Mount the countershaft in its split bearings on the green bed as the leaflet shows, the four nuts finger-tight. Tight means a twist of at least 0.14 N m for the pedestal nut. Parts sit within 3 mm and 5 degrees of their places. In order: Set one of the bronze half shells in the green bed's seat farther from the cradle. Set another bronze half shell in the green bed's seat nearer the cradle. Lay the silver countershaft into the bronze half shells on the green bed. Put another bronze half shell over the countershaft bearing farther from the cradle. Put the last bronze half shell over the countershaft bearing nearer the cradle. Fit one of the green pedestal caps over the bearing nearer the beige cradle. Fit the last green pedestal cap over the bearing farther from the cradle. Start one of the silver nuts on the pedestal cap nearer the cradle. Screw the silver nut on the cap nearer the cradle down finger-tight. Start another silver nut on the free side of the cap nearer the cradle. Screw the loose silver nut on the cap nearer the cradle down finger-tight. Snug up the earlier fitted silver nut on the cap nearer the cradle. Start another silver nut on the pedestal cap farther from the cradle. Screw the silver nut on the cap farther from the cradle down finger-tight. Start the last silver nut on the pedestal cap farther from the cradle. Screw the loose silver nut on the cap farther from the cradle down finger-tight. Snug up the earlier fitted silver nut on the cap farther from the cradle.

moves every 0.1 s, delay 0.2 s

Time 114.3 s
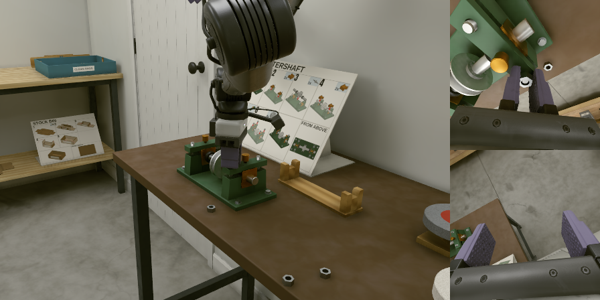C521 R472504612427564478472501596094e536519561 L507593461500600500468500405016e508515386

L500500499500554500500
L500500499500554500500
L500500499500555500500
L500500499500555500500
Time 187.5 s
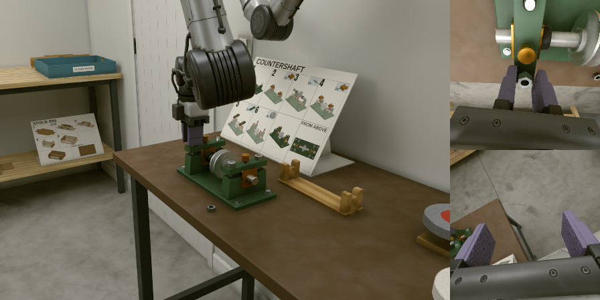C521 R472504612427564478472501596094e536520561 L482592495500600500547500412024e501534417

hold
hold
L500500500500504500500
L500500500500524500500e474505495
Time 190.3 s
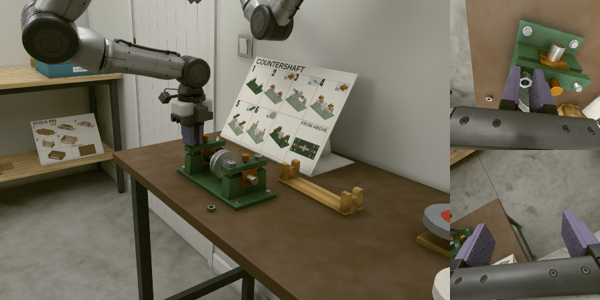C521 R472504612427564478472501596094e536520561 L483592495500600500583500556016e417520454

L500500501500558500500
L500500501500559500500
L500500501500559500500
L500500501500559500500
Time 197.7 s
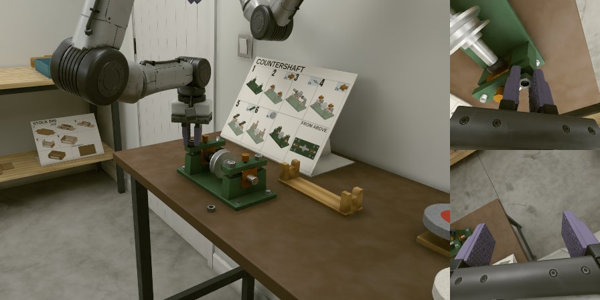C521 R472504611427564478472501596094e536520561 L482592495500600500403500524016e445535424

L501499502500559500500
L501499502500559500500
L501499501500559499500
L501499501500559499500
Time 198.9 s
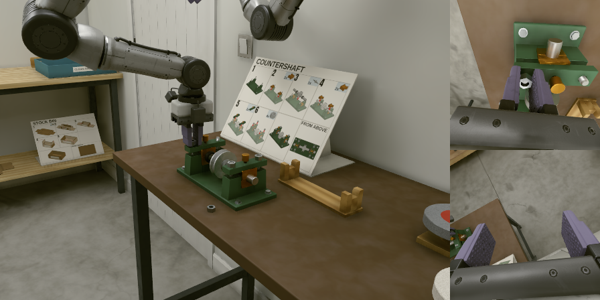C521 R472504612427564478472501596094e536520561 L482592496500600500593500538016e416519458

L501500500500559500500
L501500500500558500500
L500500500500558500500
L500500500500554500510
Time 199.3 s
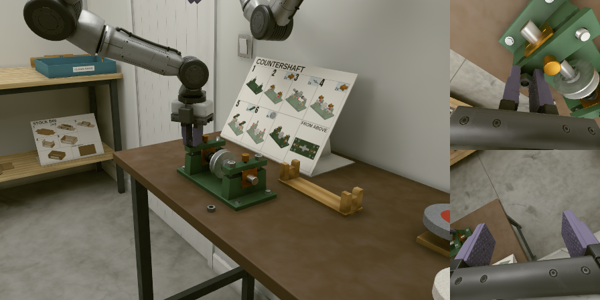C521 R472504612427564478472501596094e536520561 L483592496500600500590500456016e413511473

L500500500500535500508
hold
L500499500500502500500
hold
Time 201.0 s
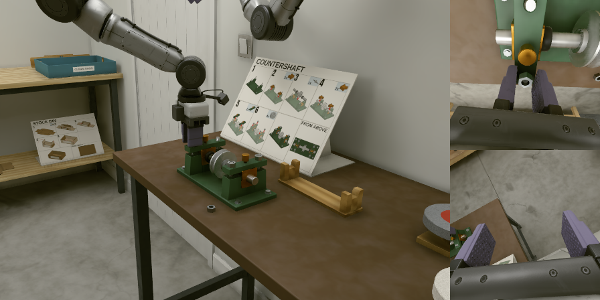C521 R472504612427564478472501596094e536520561 L482592496500600501549500413024e414502488

L500501500500442500500
L500500501500442500500
L500500500500441500500
L500500500500441500500
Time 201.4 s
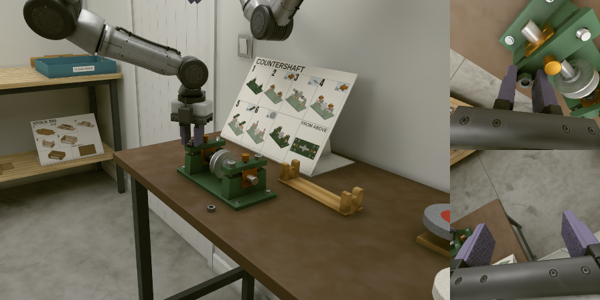C521 R472504612427564478472501596094e536520561 L482592496500600500597500476024e412510473

L500500500501442501500
L500500499500442501500
L501500499500442500500
L500501500500442500500
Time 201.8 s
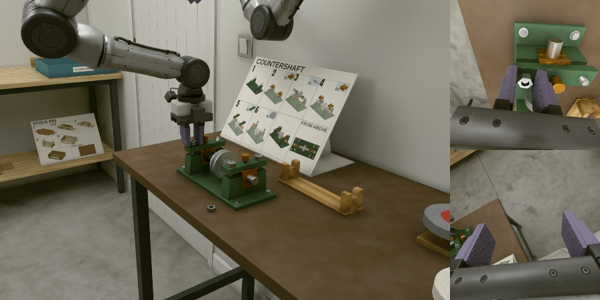C521 R472504611427564478472501596094e536520561 L482592496500600500583500556024e415518458

L500501500501442500500
L500500500501441500500
L500500500500442500500
L501500500500442500500
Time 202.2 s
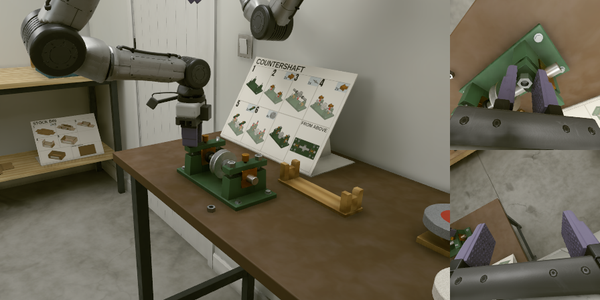C521 R472504612427564478472501596094e536520561 L482592495500600500513500599024e422525445

L501500501500442501500
L501500500500441500500
L500500500500441500500
L500500499500442500500
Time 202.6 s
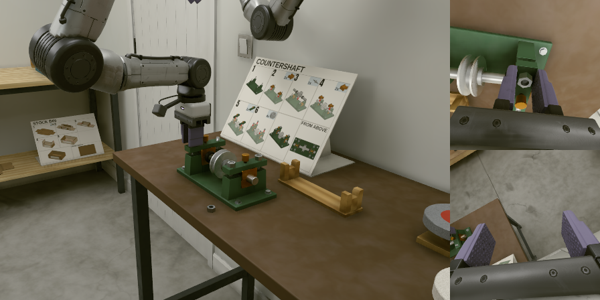C521 R472504611427564478472501596094e536520561 L482592496500600500435500576024e432530433

L500500500500442501500
L500500500500442501500
L500500500500442500500
L501500500501442500500
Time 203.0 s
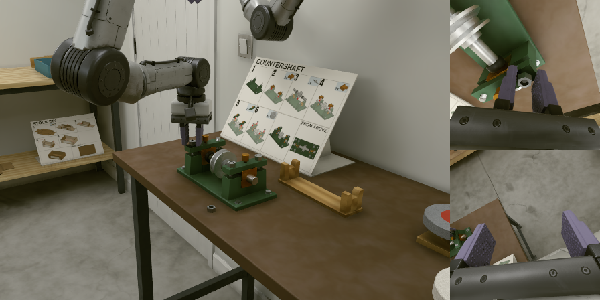C521 R472504611427564478472501596094e536520561 L482592495500600500400500503024e445535423

L500500501500442501500e545504486
L501500500500442500500
L500500501500441500500
L501500500500442500500e553499494
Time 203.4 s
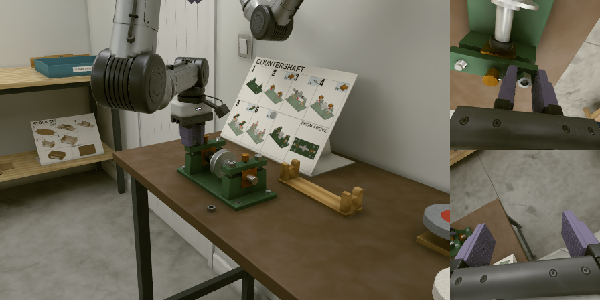C521 R472504611427564478472501596094e536520561 L482592496500600500431500428024e464537416

L500500500500442501500
L499500500500442501500
L501500500500446500500e553491507
L501500501500465501500
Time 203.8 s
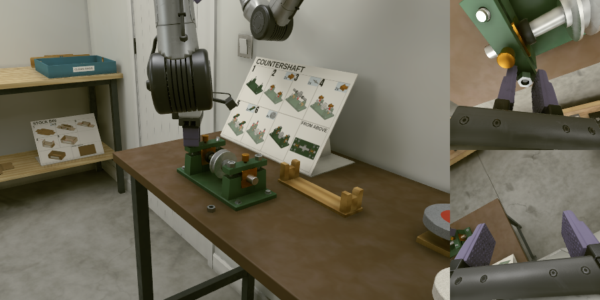C521 R472504611427564478472501596094e536520561 L482592495500600500508500400024e486537414

L500500501500486501500
L499500500
L500500500500501500476
hold
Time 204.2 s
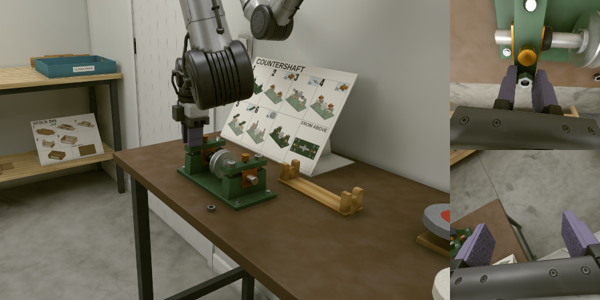C521 R472504612427564478472501596094e536520561 L482592495500600500548500412024e501534417

hold
hold
hold
hold
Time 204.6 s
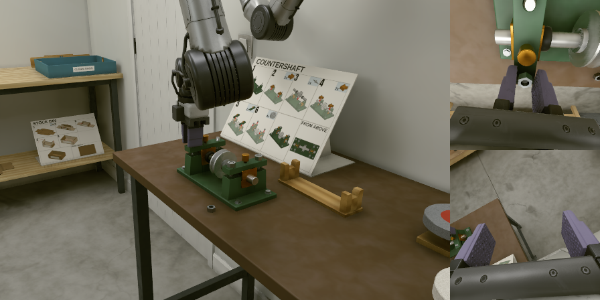C521 R472504611427564478472501596094e536520561 L482592495500600500547500412020e500534417

L500499500500504500500
L500499500500523500500
L500499500500544500500e455508493
L500499500500556500500
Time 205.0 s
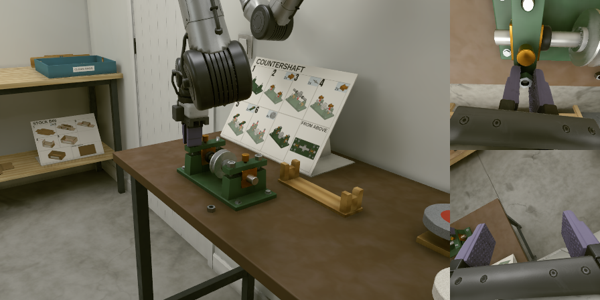C521 R472504611427564478472501596094e536520561 L482592495500600500543500410016e500534417

L500499500500558500500
L500499500500559500500
L500499500500559500500e443501507
L500499500500559500500
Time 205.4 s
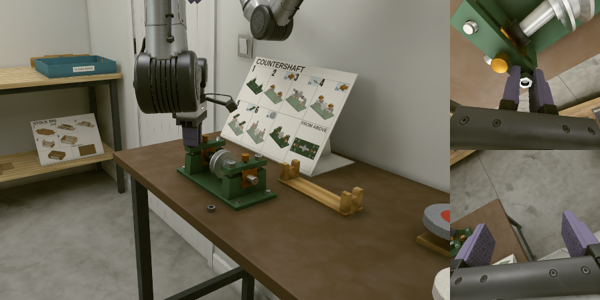C521 R472504612427564478472501596094e536520561 L482592496500600500467500406016e480537414

L500499500500558500500
L500499500500558500500
L500499500500558500500
L500499500500559500500
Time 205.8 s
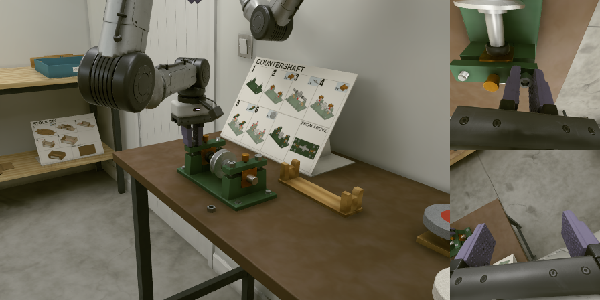C521 R472504612427564478472501596094e536520561 L482593496500600500408500462016e458537418

L500499500500559500500
L500499500499559500500
L500499500499558500500
L500499500500558500500
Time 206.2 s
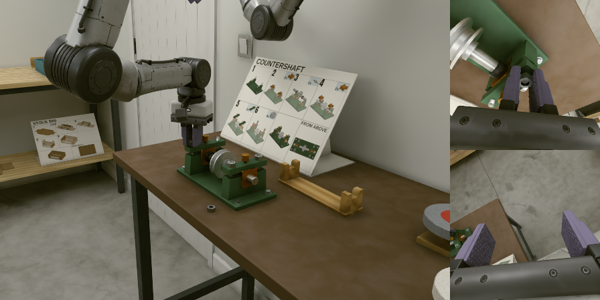C521 R472504612427564478472501596094e536520561 L483593496500600500410500543016e442534426

L499499500500558500500e470486529
L499499500500559500500
L499500500500559500500
L499500500500559500500
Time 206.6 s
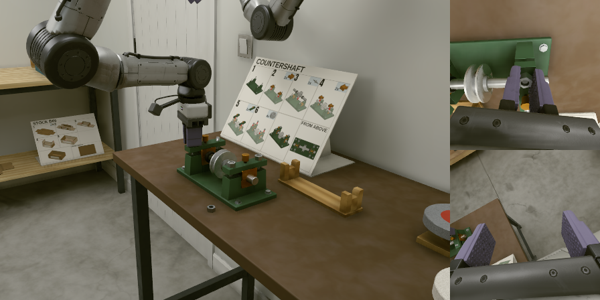C521 R472504612427564478472501596094e536520561 L483593495500600500472500596016e429529436

L499500500500558500500
L499500500500558500500
L499500500500559500500
L500500500500559500500
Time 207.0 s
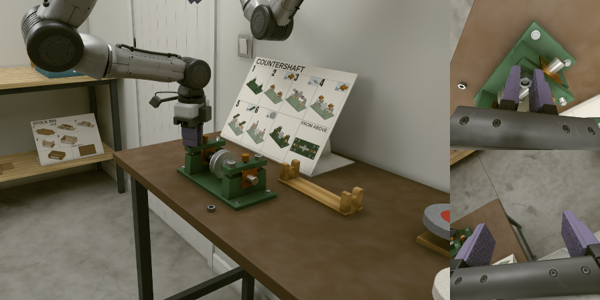C521 R472504612427564478472501596094e536520561 L483593495500600500552500585016e420523448

L500500501500559500500
L500500501500559500500
L500500501500558500500
L500500501500558500500
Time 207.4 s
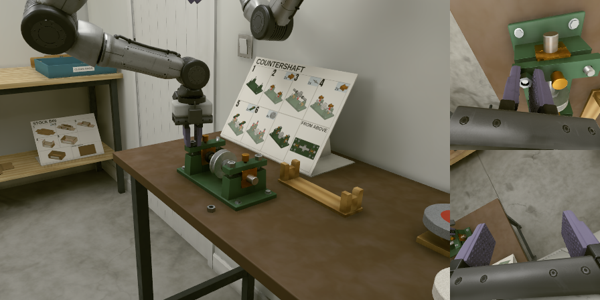C521 R472504611427564478472501596094e536520561 L482593495500600500598500518016e414517462

L500500501500559500500
L500500501500559500500
L500500501500555500510
L500500500500535500508
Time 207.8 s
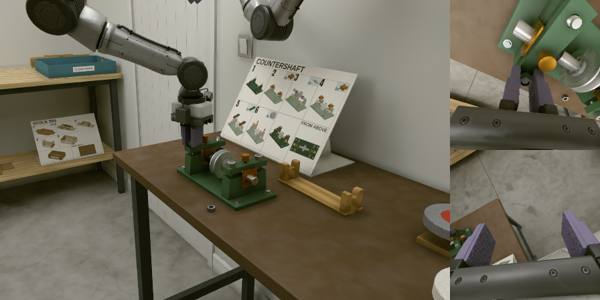C521 R472504611427564478472501596094e536520561 L482593495500600500579500439016e412508477

L500499500500514500500
hold
hold
hold
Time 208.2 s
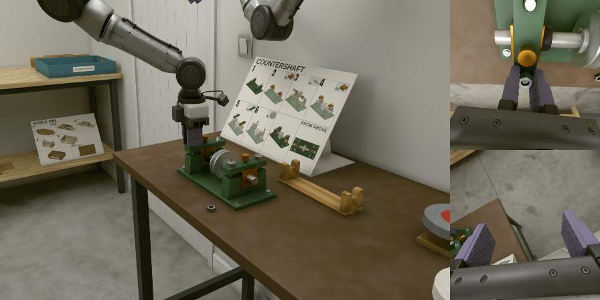C521 R472504611427564478472501596094e536520561 L482593495500600500547500412022e414502488

L501500501
hold
hold
L501500501500477500500
L501500500500454500500
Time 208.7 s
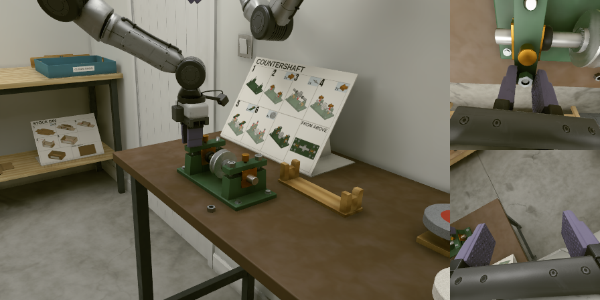C521 R472504611427564478472501596094e536520561 L482593495500600500548500412024e414502489

L500501498500442500500
L500500500501441500500
L500500501501441500500
L500500500500442500500
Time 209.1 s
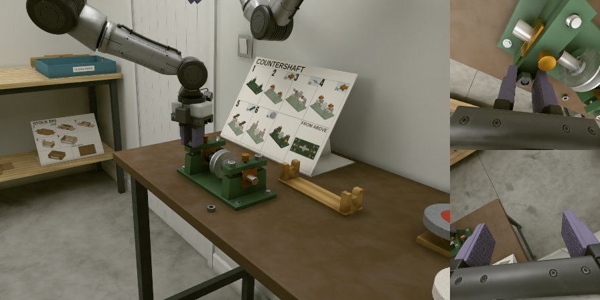C521 R472504611427564478472501596094e536520561 L482593495500600500590500457024e412508478

L500501500500442500500
L500500500500442500500
L500500500500442500500
L500500500500442500500
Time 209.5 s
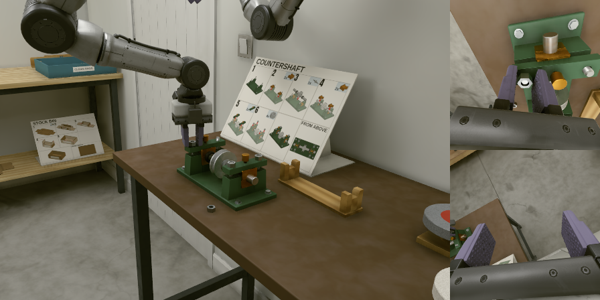C521 R472504612427564478472501596094e536520561 L482593496500600500592500538024e414516462

L500501500500441501500
L500500499500441501500
L501500500500442500500
L501500500501442500500
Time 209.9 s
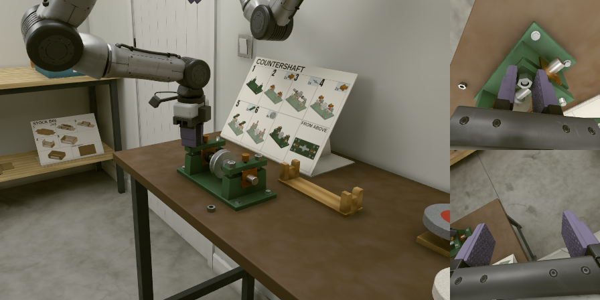C521 R472504611427564478472501596094e536520561 L482593495500600499533501594024e420523449

L500500500500442500500
L500500500500442500500
L500500501500442500500
L501500500500442501500
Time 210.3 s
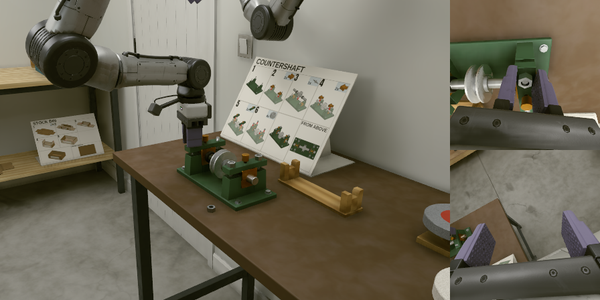C521 R472504611427564478472501596094e536520561 L482593495501600499453501588024e429529436

L500500500500442501500
L500500500500441500500
L500500500501441500500
L500500500500442501500
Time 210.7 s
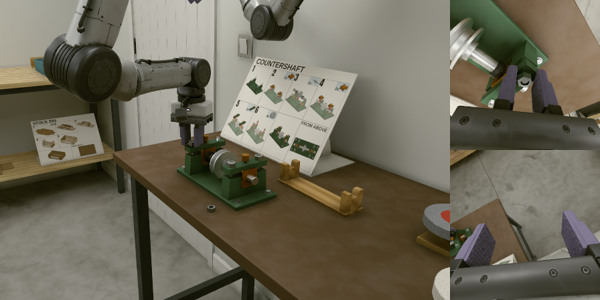C521 R472504611427564478472501596094e536520561 L482593496500600500403500524024e441534426

L501500500500442501500
L500500501500442500500
L500500500500442500500
L500500500500442501500e550500491
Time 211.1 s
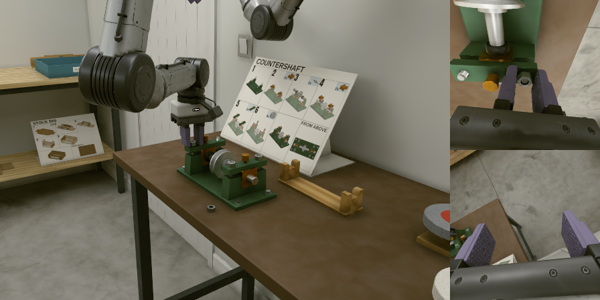C521 R472504612427564478472501596094e536520561 L482593496500600500418500443024e459537418

L501500500500442501500
L500500500500442501500
L500500500500442500500e556494502
L501500500500446500500
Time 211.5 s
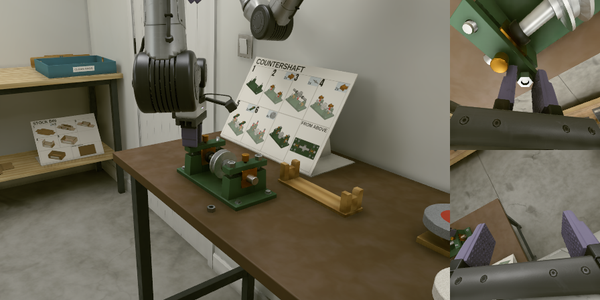C521 R472504611427564478472501596094e536519561 L482593496500600500487500401024e480537414

L500500500500465501500
L501500501500486501500
L499500500
L500500501501501500476
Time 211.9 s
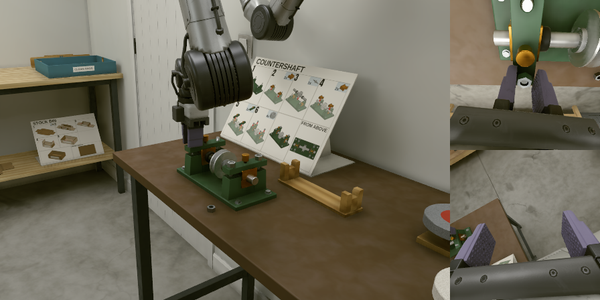C521 R472504612427564478472501596094e536520561 L482593495500600500547500412024e500534417

hold
L500500500500500500500
hold
hold
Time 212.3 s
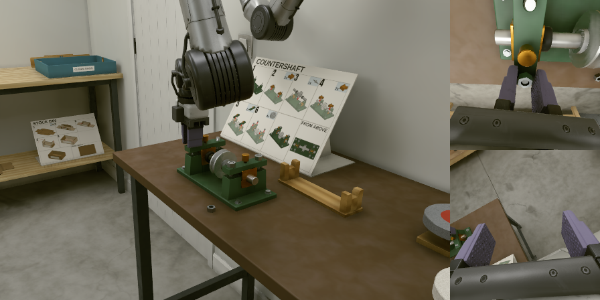C521 R472504611427564478472501596094e536520561 L482593495500600500547500412018e501534417

hold
L500500500500504500500
L500499500500522500500e476505495
L500499500500542500500
L500500500500553500500
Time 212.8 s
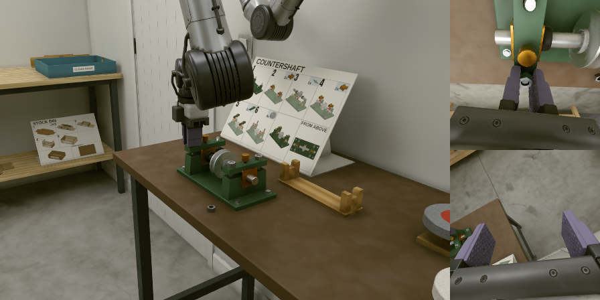C521 R472504611427564478472501596094e536520561 L482593495500600500546500411016e500534417

L500500500500555500500e445505498
L500500500500555500500
L500500500500555500500
L500500500500555500500
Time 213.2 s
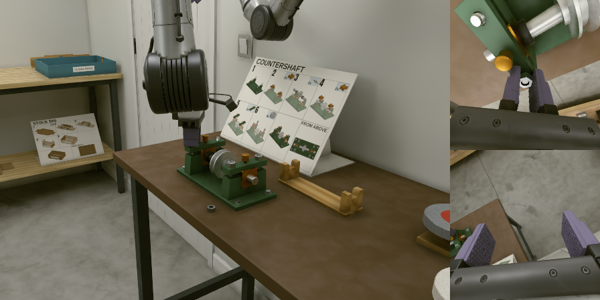C521 R472504611427564478472501596094e536520561 L482593496500600500481500402016e481537414

L500500500500555500500
L500500500500554500500
L500500500500554500500e455494517
L500500500500555500500
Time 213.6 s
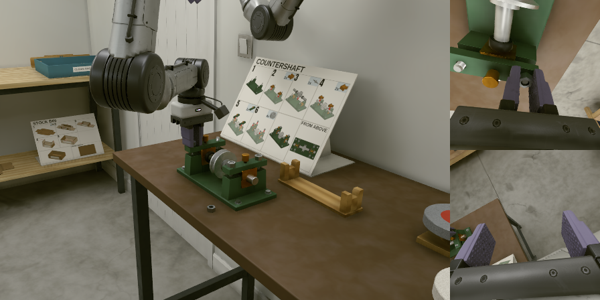C521 R472504612427564478472501596094e536520561 L482593496500600500417500444016e461537417

L500500500500555500500
L500500500500555500500
L499500500500554500500
L499500500500554500500
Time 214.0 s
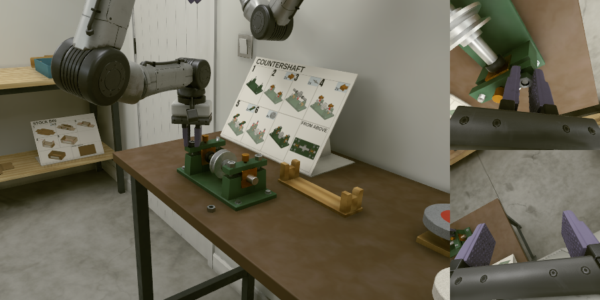C521 R472504612427564478472501596094e536520561 L482593496500600500402500519016e444534425

L499500500500555500500
L499500500500555500500
L499500500500555500500
L499500500500554500500
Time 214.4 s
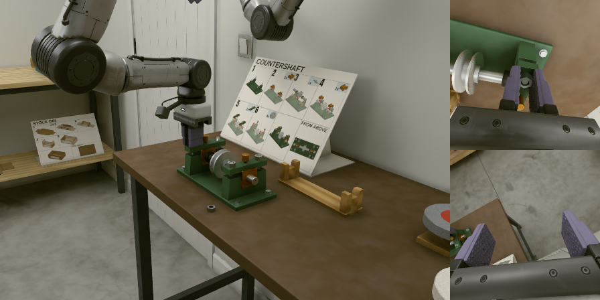C521 R472504611427564478472501596094e536520561 L483593496500600500444500583016e432530434

L499500500500554500500
L499500500500555500500
L499500500500555500500
L499500501500555500500
